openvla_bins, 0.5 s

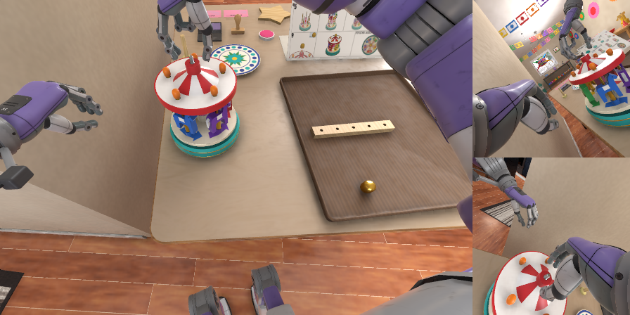R -93 -213 387, 0 51 86, -98 -17 10, 49, tips 15 15 125, 24 79 126, 6 79 125, -10 40 66. L -296 -84 393, 10 2 100, -17 99 -1, 10, tips 15 -34 125, 21 -60 126, 4 -59 125, -12 -60 122. Base. Head -18 59. Camera 1204, 0 -51 -86

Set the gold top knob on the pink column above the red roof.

128 133 137 128 128 128 99 128 132 128 128 122 128 128 123 128 128 128 128 128 128 128 128 128 128 28 128 128 128 128 128 128 128 128 128 128 128 128 128 128 128 128 128
